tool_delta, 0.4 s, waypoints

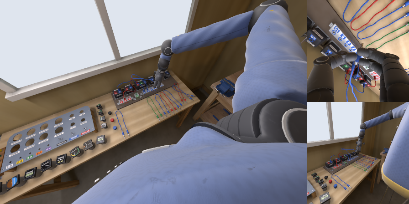R 29 689 639, -16 98 12, -21 9 -97, 1, tips 0 -14 159, 15 6 159, -15 13 161. Base. Head -24 57. Camera 862, 0 84 55, 100 0 0

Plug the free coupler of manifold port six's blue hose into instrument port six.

R459392485509469489499t500510493i500501501m500489495 B500500500 E501500
